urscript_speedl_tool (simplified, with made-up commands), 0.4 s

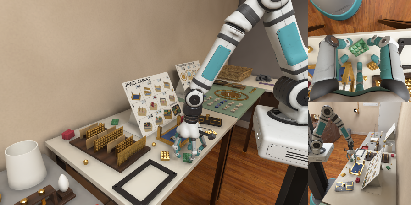R 163 483 702, 0 100 0, -99 0 11, 67, tips 0 -42 147, 40 -13 147, 25 34 147, -24 34 146, -40 -13 147. Base. Camera 518, 2 35 94, 100 -5 0

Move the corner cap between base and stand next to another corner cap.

speedl(in_tool([-0.060, 0.120, -0.173, -0.01, 0.00, 0.36]), a=5)
rq_move(154)
set_thumb([0.000, 0.009, 0.000])
set_index([-0.008, 0.004, 0.000])
set_middle([-0.004, -0.004, 0.000])
set_ring([0.006, -0.007, 0.000])
set_little([0.008, 0.001, 0.000])
set_base([0.000, 0.000, 0.000])
